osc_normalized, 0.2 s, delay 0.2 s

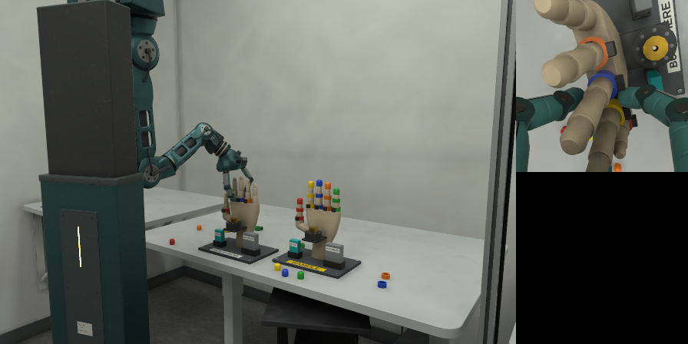R 368 -188 183, 9 -18 -98, -43 88 -20, 36, tips 0 -26 152, 23 13 153, -23 13 153. Base. Camera -947 -744 459, 93 34 -14, 34 -94 0

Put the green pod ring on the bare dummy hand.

[0.000, 0.000, 0.072, 0.000, 0.000, 0.000, 0.47, 0.000, 0.000, 0.000, 0.000, 0.000, 0.000, 0.000, 0.000, 0.000, 0.000, 0.000, 0.000]
